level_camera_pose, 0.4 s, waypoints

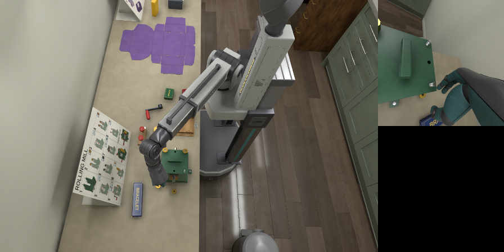R -77 1228 363, -29 95 7, 64 25 -72, 38, tips 15 21 122, 24 74 123, 6 74 123, -9 32 78, -18 32 70. Base. Camera 1370, 6 88 47, 100 -6 0
R481807341471595507564525428038t500500500i500500500m500500500r500500500l500500500 B500500500

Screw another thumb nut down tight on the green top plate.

R482817339478598503591521463038
